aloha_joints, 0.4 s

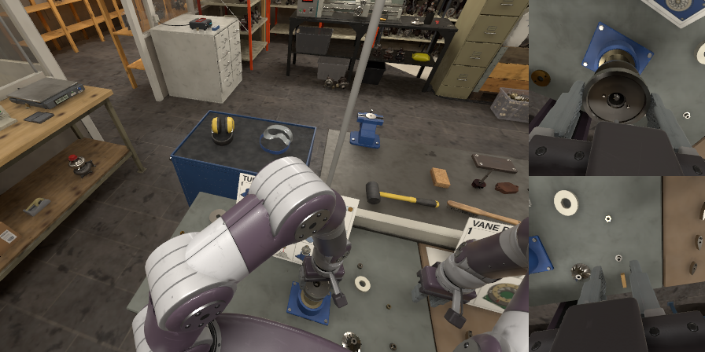R joints 26 8 36 112 0 23 -26, 333 -322 1094, 1 0 -100, 0 -100 0, 32. L joints -44 23 29 106 1 21 61, 309 -52 1057, 0 -1 -100, 30 -95 1, 78. Torso joints 883. Base. Camera 20 20 1760, 67 20 -72, 28 -96 0
[-0.765, 0.410, 0.512, 1.843, 0.014, 0.369, 1.057, 0.83, 0.452, 0.143, 0.637, 1.946, 0.000, 0.405, -0.456, 0.34, 0.883, 0.000, 0.000, 0.000]

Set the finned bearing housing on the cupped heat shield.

[-0.765, 0.538, 0.569, 1.776, 0.021, 0.249, 1.051, 0.71, 0.452, 0.140, 0.638, 1.949, 0.000, 0.403, -0.457, 0.34, 0.883, 0.000, 0.000, 0.000]
